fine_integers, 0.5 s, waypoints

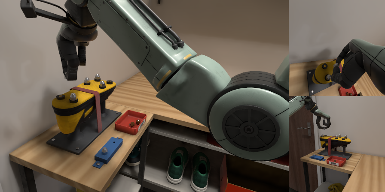R 757 100 214, 7 2 -100, 95 -31 6, 3, tips 22 39 128, 24 69 131, 8 54 76, -13 51 67. Camera 278 316 386, 61 -68 -39, -72 -69 9
75710,9968,21365,25191,18327,1101,347,2207,3894,12819,2424,6913,13107,841,5388,7645,-1335,5070,6728

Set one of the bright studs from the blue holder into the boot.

77835,11559,16935,25476,18286,758,57,2407,4695,12519,2565,6014,12630,841,5388,7545,-1335,5170,6728
